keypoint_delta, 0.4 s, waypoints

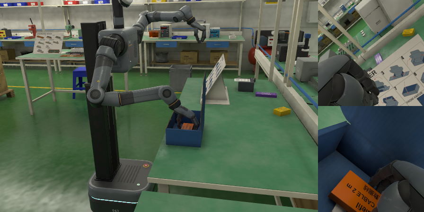R 130 600 1260, 0 100 -1, 98 0 -20, 51, tips 17 11 123, 26 79 125, 6 78 124, -15 78 121. L 277 248 1926, 1 100 0, -98 1 19, 0, tips 16 -42 123, 24 -53 125, 6 -53 125, -13 -51 121. Base. Camera 1413, -1 35 94, 100 2 0

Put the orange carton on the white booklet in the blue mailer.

R499509499516501498487500504t501512499i499493499m500497499r500498500 L500500500496500501504500499t500497499i500503499m500501499r499499500 B500500500
